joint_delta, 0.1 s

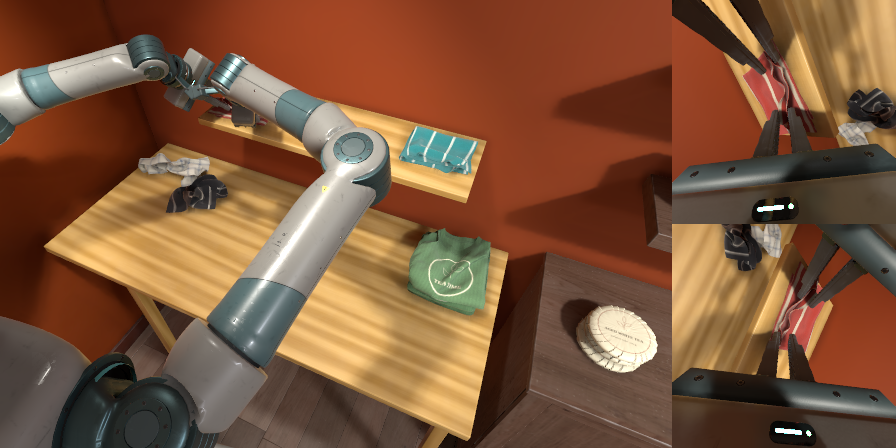R joints 108 26 -98 87 -107 62 -33, 824 -78 396, 66 17 -73, 72 12 68, 16. L joints 101 18 -88 74 72 -62 -59, 860 11 395, 64 -26 -72, -61 41 -68, 16. Torso joints 740. Base. Camera -31 -462 983, 66 13 -74, 21 -98 2

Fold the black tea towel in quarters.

R502502500505499502504500 L501503500506500498503500 B500500500
